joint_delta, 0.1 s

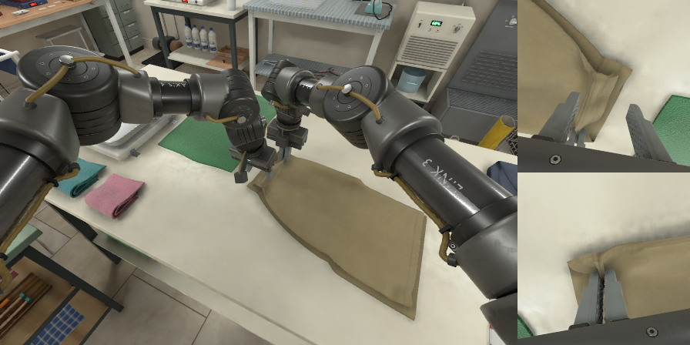R joints 92 -6 -135 33 -63 37 -8, 686 -138 882, 1 0 -100, -56 -83 0, 5. L joints 96 -3 -110 76 -60 -1 137, 596 -48 921, 24 -17 -95, 55 83 -1, 56. Torso joints 742. Base. Head -5 48. Camera 129 -7 1436, 67 -6 -74, -9 -100 0

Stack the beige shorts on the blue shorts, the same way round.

R500500499500500501500495 L494494501485502510494500 B500500500 E500500
